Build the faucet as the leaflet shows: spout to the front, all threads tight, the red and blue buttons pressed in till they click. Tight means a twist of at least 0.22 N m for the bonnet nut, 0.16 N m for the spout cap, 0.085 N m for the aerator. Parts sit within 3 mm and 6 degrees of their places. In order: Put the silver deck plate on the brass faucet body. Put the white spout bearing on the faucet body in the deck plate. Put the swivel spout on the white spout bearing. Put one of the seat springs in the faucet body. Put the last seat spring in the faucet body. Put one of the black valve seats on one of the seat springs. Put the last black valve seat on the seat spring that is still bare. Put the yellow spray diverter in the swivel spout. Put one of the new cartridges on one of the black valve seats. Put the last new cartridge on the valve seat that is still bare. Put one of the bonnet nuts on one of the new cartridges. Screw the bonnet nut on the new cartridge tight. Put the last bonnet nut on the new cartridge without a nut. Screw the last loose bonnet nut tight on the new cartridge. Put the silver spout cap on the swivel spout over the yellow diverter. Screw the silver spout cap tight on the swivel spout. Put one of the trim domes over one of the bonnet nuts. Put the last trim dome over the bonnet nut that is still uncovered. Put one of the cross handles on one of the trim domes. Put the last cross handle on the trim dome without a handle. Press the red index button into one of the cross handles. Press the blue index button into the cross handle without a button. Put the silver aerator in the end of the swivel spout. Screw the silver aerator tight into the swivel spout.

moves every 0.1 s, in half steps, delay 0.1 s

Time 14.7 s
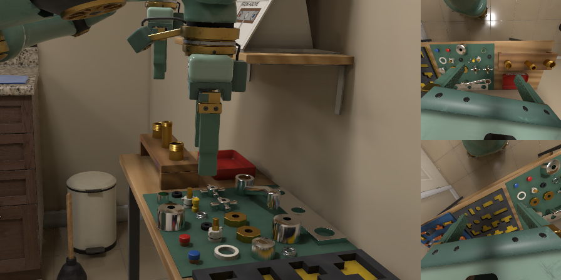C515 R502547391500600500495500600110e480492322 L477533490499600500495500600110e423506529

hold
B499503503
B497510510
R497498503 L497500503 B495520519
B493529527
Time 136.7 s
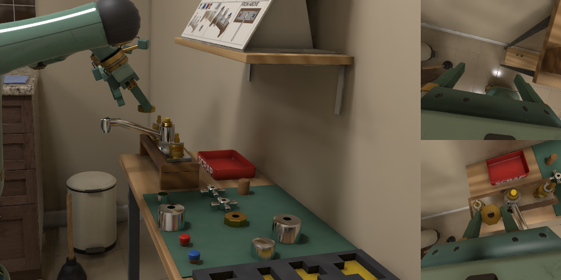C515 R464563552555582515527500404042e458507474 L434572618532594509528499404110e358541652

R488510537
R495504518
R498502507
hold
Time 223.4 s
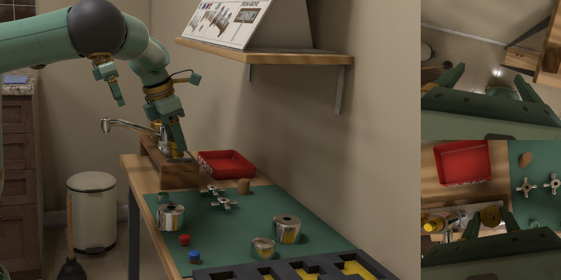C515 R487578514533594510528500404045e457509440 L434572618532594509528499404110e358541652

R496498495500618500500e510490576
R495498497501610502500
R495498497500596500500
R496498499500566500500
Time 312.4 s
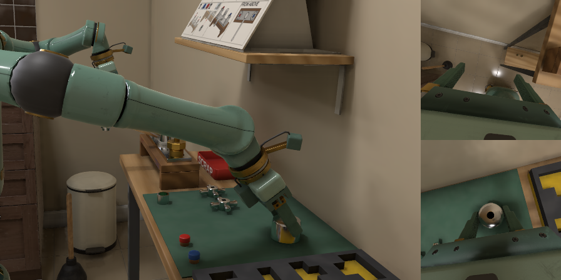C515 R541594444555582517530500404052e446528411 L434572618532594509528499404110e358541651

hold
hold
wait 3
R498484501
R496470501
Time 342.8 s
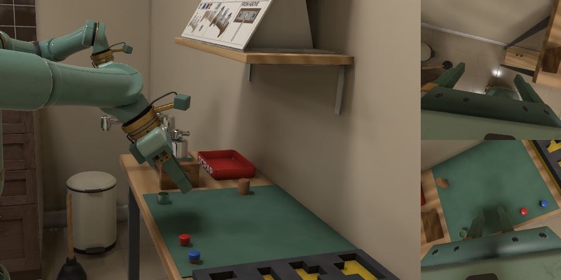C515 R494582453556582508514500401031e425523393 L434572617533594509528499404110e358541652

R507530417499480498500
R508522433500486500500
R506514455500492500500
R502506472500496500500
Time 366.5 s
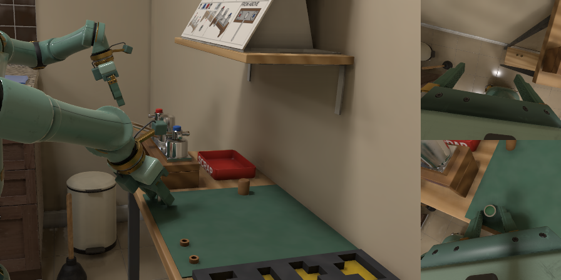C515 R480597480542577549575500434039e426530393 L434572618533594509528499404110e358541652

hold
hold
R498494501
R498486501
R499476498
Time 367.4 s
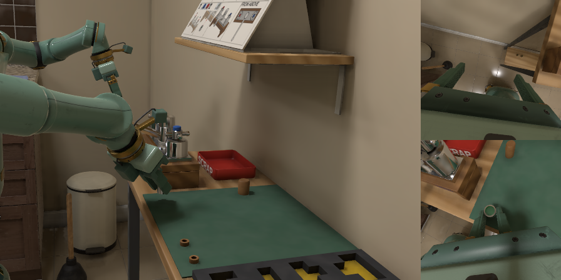C515 R480590480542577549575500434024e424529392 L434572618533594509528499404110e358541652

hold
hold
hold
B496499500
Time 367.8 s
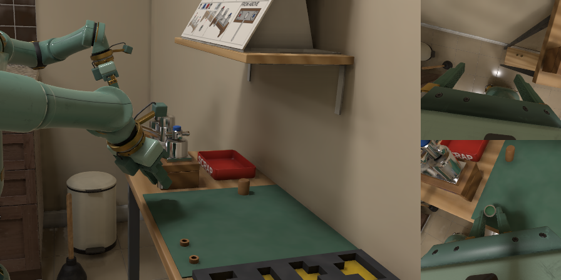C515 R480588480542577549575500434024e424529392 L434572618532594509528499404110e358541652

B483498500
B469496499
B460495499
B458495499
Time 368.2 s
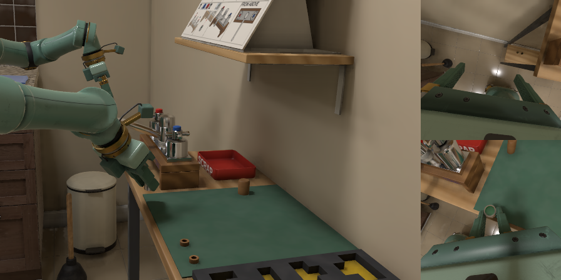C515 R472588476542577549575500434024e417529389 L425572613532594509528499404110e352541648

B466495499
B481497499
hold
hold
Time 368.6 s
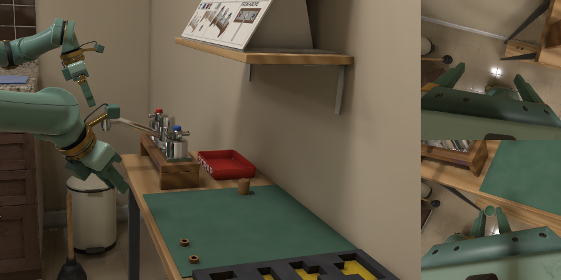C515 R460588470542576549575500434024e404529383 L414572608533594509528499404110e339541643

hold
hold
R495492512500502500500
R496486528500504500500
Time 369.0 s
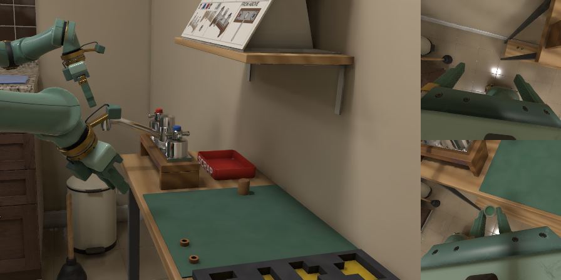C515 R460588470542577548575501434024e403529383 L414572608533594509528499404110e339541642

R497476553500510500500
R498470573500516500500
R504472586499520498500
R504480593499524498500e590484588
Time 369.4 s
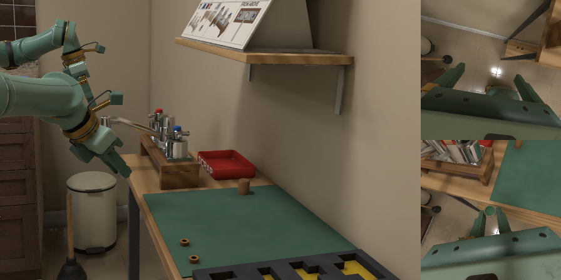C515 R460583484546577544568501427024e413527389 L415572608533594509528499404110e339541643

R491490592500526500500e587482606
R476494590502526499500e577486615
R460498583502528499500e566490620
R445500574500528500500e555486626
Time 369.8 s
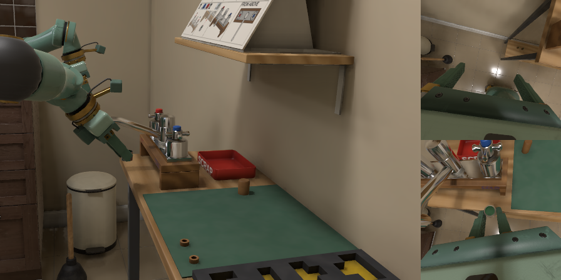C515 R457581504554577534553500415024e432523412 L415572608532594509528499404110e339541642

R432498568500526500500e542468636
R428494561500524500500e524458641
R436488552498518501500e507452625
R446484545498514501500e493444606
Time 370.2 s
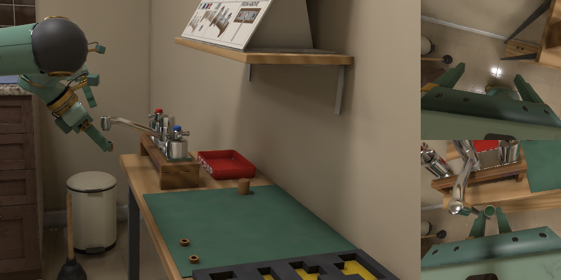C515 R443580519560576523535501406024e441517441 L415572608532594509528499404110e339541643

R461486532500508500500e487452577
R476488519500504500500e486460546
R488492510e490474524
Re493482510
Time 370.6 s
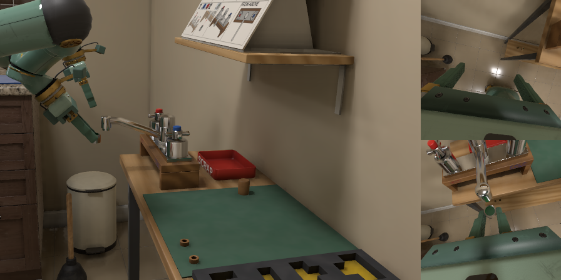C515 R436578525562576519530500405024e439507459 L415572608532594509528499404110e339541642

R498498501
hold
hold
hold
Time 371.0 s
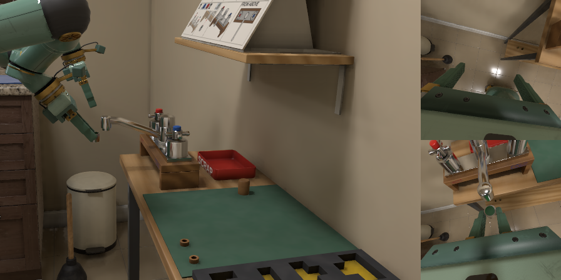C515 R435577525562576519530500405024e438504461 L415572608533594509528499404110e339541642

R500498500500502500500
hold
hold
hold
R511500501
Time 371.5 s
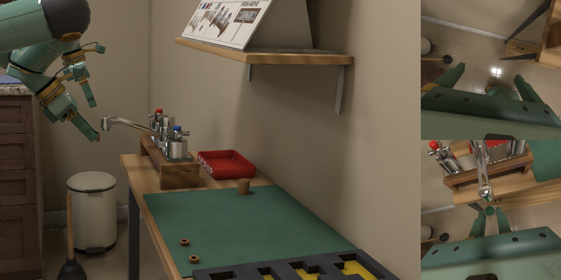C515 R435577525562576519529500404024e438504461 L415572608533594509528499404110e339541642

R524500503
R529500506
R526498505
R516494504
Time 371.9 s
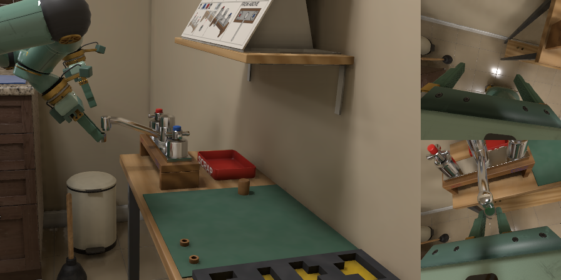C515 R440577526562577519529500404024e438505459 L415572608533594509528499404110e339541642

R504490501
R500488500
R499490498
R499492498
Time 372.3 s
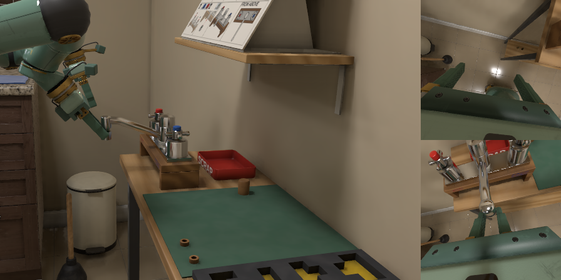C515 R442576527562576519529500404024e438505458 L415572608533594509528499404110e339541642

R498494501
R498496501
hold
hold
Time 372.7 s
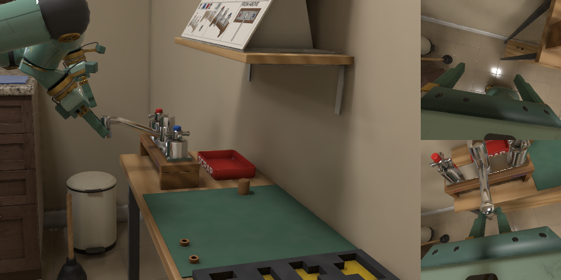C515 R442575527562577519529500404024e438504457 L415572608533594509528499404110e339541642

hold
R500496500500488500500
R499496498500472500500
R499498498499464498500
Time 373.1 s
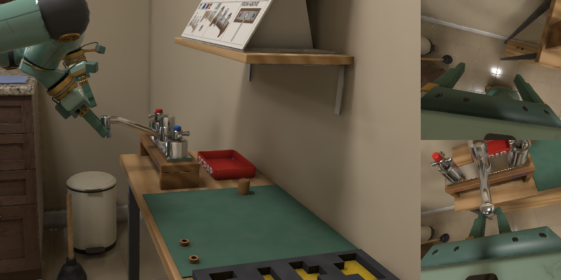C515 R442575527561577521532500405024e438504456 L415572608533594509528499404110e339541642

R498498499499462498500
R498496501500464500500
R500496500502464499500
R499496498502464499500
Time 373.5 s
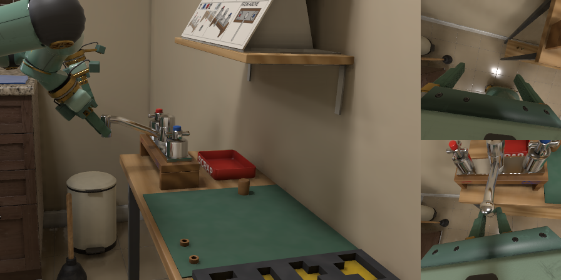C515 R442574527553577536557500418024e439507445 L415572608533594509528499404110e339541642

R499496498500464500500
R500498500500462500500
R500498500500462500500
R499496498500464500500
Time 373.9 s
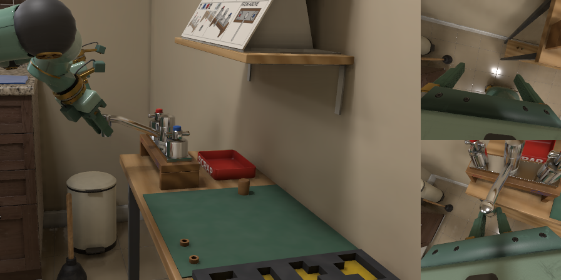C515 R442574527540577550578500437024e438510433 L415572608533594509528499404110e339541642

R499496498500464500500
R500498500501464498500
R500496500501464498500
R499496498499464498500
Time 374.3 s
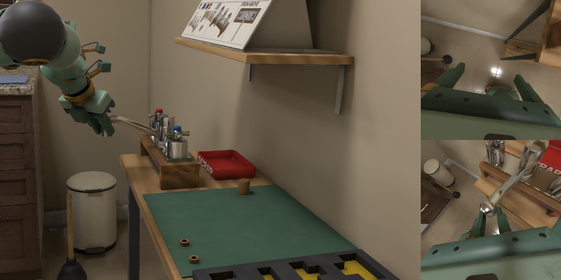C515 R442574526526577558591501458024e436511425 L415572608533594509528499404110e339541642

R499496498499464498500
R500496500501464498500
R500496500501464498500
R500496500501476498500
